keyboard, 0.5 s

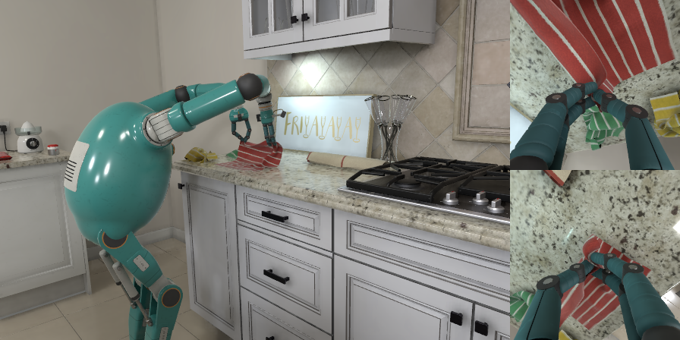R 67 222 1785, 16 98 11, -19 14 -97, 0, tips 0 -11 144, 12 2 145, -12 0 146. L -60 218 1936, 16 98 11, -99 16 -3, 0, tips 0 6 145, 12 -5 147, -12 -3 146. Base. Camera 1242, -1 19 98, 100 3 0

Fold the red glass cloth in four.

R> a12 f4 s15 k2 j2 L> a33 f5 s2 k2 j2
